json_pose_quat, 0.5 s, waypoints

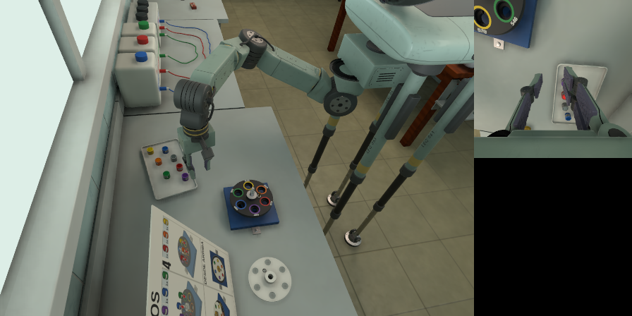R 741 213 911, -1 0 -100, 96 29 -1, 38. Base. Camera 764 739 1541, -16 -65 -75, -98 18 6
{"arm": {"position": [0.741, 0.213, 0.911], "rotation": [0.004, -0.595, -0.804, 0.003], "gripper": 0.038}, "base": [0.000, 0.000, 0.000]}

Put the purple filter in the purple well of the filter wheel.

{"arm": {"position": [0.784, 0.183, 0.874], "rotation": [0.001, -0.675, -0.738, 0.000]}}
